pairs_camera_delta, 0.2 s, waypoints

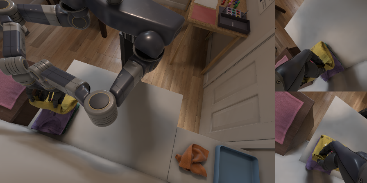R -541 41 664, -40 85 34, 22 -27 94, 2, tips 15 39 124, 21 56 126, 4 56 125, -13 51 121, -27 52 109. L -420 70 659, -36 88 31, -4 32 -95, 2, tips 15 -38 125, 21 -55 127, 3 -55 126, -12 -48 122, -27 -49 109. Base. Camera 1615, 7 -41 -91

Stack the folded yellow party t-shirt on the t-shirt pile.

R: position x=-13 y=+48 z=+24 rotation rx=+2.8 ry=+1.1 rz=-0.4 grip=-2 thumb thumb_x=+1 thumb_y=+14 thumb_z=-5 index index_x=-1 index_y=-10 index_z=-3 middle middle_x=+0 middle_y=-4 middle_z=-2 ring ring_x=+0 ring_y=+0 ring_z=+0 little little_x=+0 little_y=+0 little_z=+0 | L: position x=-12 y=+48 z=+24 rotation rx=+2.6 ry=+0.4 rz=+0.2 grip=-2 thumb thumb_x=+2 thumb_y=-20 thumb_z=-7 index index_x=-1 index_y=+13 index_z=-5 middle middle_x=+1 middle_y=+6 middle_z=-3 ring ring_x=+0 ring_y=+0 ring_z=+0 little little_x=+0 little_y=-2 little_z=+0 | base forward=+0 left=+0 turn_left=+0.0
